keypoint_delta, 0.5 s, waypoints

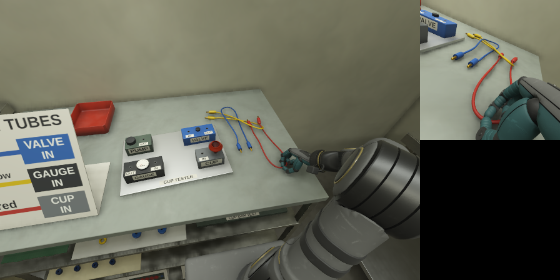R 247 556 407, -44 90 -2, -19 -7 98, 0, tips 15 32 92, 16 44 93, 6 37 55. Base. Head -10 46. Camera 558, 0 72 70, 100 0 0

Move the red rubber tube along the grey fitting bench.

R512500444500500500500500500t501510494i502491494m500501498 B500500500 E505497
